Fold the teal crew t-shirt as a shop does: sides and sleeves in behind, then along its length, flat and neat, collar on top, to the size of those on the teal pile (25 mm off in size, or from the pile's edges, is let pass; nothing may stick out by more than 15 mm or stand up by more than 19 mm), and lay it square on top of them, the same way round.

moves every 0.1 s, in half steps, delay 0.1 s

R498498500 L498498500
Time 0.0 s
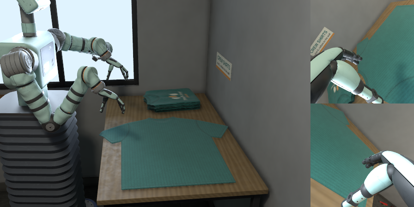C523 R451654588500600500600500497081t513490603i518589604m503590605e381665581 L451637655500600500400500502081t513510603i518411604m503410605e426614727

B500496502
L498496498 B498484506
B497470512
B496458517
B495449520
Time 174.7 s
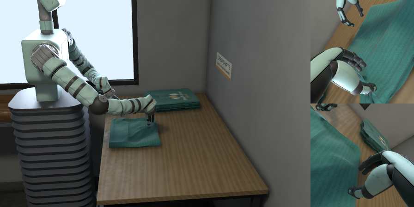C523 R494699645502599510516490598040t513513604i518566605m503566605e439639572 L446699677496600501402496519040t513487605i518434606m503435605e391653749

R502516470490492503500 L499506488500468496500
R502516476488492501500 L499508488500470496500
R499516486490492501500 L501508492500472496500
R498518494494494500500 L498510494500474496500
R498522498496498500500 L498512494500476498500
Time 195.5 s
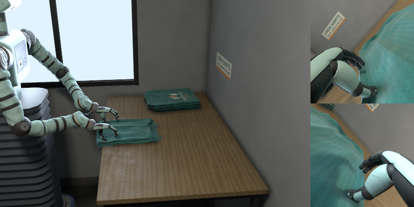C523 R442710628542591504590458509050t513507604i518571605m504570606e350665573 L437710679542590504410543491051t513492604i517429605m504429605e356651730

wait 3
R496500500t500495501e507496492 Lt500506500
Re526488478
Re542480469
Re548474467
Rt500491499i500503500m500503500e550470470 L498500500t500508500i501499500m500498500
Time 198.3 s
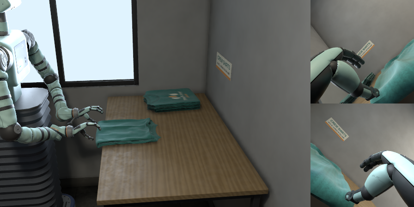C523 R421704625584554508554416505060t513503604i518575605m504576605e342665562 L416704677584553508447585495060t513497604i518425605m504424605e336662728

R490522497501502482500 L490522499503500482500
R494524500501500484500 L494522500501500484500
R496524500501500486500 L496524500501500486500
R496524500501500488500 L496524500501500488500
R496522500501500488500 L498520500501500488500
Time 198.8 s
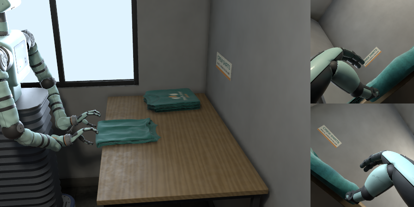C523 R419711625591540508540408504060t513503604i518575605m504576605e342667572 L415711677592539508461592496060t513497604i518425605m504424605e336665717

R498520500501500490500 L498520500501498490500e492510449
R498512500 L498514500e487508463
L496504500500500500500
R498498500500500500500
L498498500
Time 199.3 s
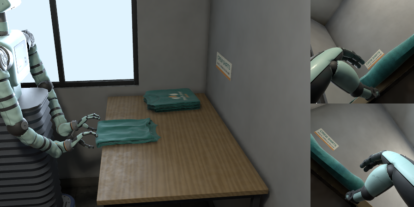C523 R419714625594534509534406503060t513503604i518575605m504576605e343668578 L414714677594534508466594497060t513497604i518425605m504424605e334667710

hold
hold
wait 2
R500498498 L500496500
hold
hold
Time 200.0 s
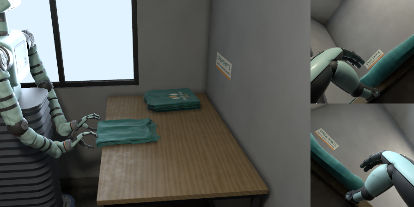C523 R419715625594534509534406503060t513503604i518575605m504576605e343668578 L415714677594534508466594497060t513497604i518425605m504424605e334667710

R504498500500500502500 L504498500500500502500
R510500501500500504500 L510500501
R516500501500500504500 L516500501500500504500
R518502501500500506500 L520502501500500506500
R520502501499500508500 L520502503499500508500
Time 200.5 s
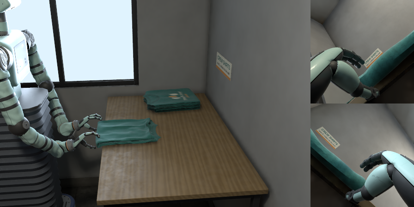C523 R422715625593537509537407504060t513503604i518575605m504576605e345667578 L418715677593537508463593496060t513497604i518425605m504424605e336666710

R520502501500500506500 L518502501499500508500
R516502501500500506500 L516502501500500506500
R512500501 L512500501500500504500
R506498500500500502500 L506498500
hold
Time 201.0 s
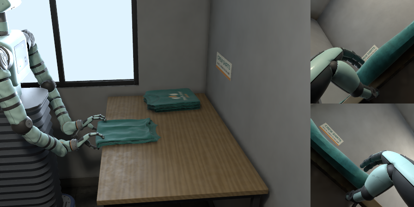C523 R427717625590542509542409504060t513503604i518575605m504576605e348667579 L422717678590542508458591496060t513497604i518425605m504424605e339665710

hold
hold
Rt500506500i500495500m500495500 Lt500494500i500506500m500505500
hold
Rt500506500i500495500m500495500 Lt500494500i500506500m500505500
Rt500505500i500495500m500495500 Lt500495500i500505500m500505500
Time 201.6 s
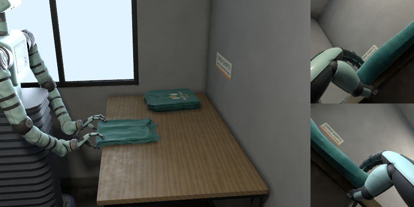C523 R427717625590542509542409504050t513508604i518571605m504571606e348667579 L422717678590542508458591496050t513492604i518430605m504429605e339665710

Rt500505500i500495500m500495500 Lt500495500i500505500m500505500
Rt500505500i500495500m500495500 Lt500495500i500505500m500505500
Rt500504500i500495500m500495500 Lt500496500i500505500m500505500
Rt500504500i500495500m500495500 Lt500496500i500505500m500505500
Rt500504500i500495500m500494500 Lt499496500i500505500m500505500
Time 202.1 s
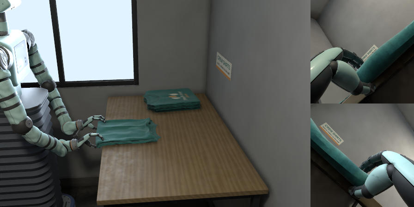C523 R427717625590542509542409504038t513514604i518564605m504565606e348667579 L422717678590542508458591496038t513486604i518437605m504435606e339665710

Ri500495500m500494500 Lt499496500i500505500m500505500
Rt500504500i500495500m500494500 Lt500496500i500505500m500505500
Rt500504500i500495500m500494500 Lt500496500i500505500m500506500
Rt500504500i500495500m500494500 Lt500496500i500505500m500506500
Rt500504500i500495500m500494499 Lt500496500i500505500m500506500
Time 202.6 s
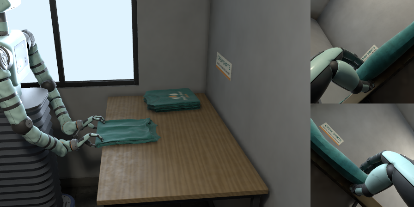C523 R427717625590542509542409504024t513519604i518556605m504556606e348667579 L422717678590542508458591496024t513481604i518445605m504444606e339665710

Rt500504500i500495500m500494499 Lt500496500i500505500m500506500
Rt500504500i500495500m500494499 Lt500496500i500505500m500506500
Rt500505500i500494500m500494500 Lt500496500i500505500m500506499
Rt500505500i500494500m500495500 Lt500496500i500506500m500507499
Rt500505500i500494500m500494500 Lt500495500i500506500m500507499
